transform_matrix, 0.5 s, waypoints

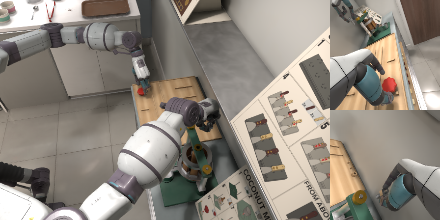R 951 -149 235, 27 -4 -96, 82 54 21, 11, tips 21 35 152, 24 77 154, 9 55 78. L 746 285 61, 1 -2 -100, -31 95 -2, 40, tips 21 -17 153, 21 -99 155, 9 -55 93. Base. Camera 633 -705 1027, 16 63 -76, 98 -22 2
right matrix: -0.508 0.817 0.274 0.951 0.843 0.537 -0.038 -0.149 -0.178 0.212 -0.961 0.235; gripper: 0.011; thumb: 0.021 0.035 0.152; index: 0.024 0.077 0.154; middle: 0.009 0.055 0.078
left matrix: -0.952 -0.307 0.007 0.746 -0.307 0.951 -0.022 0.285 0.000 -0.024 -1.000 0.061; gripper: 0.040; thumb: 0.021 -0.017 0.153; index: 0.021 -0.099 0.155; middle: 0.009 -0.055 0.093
base: 0.000 0.000 0.000

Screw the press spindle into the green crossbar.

right matrix: -0.529 0.805 0.267 0.885 0.830 0.556 -0.031 -0.218 -0.174 0.205 -0.963 0.263; gripper: 0.000; thumb: 0.022 0.046 0.150; index: 0.025 0.068 0.151
left matrix: -0.952 -0.308 0.008 0.747 -0.308 0.951 -0.021 0.285 -0.001 -0.023 -1.000 0.061; middle: 0.009 -0.055 0.092
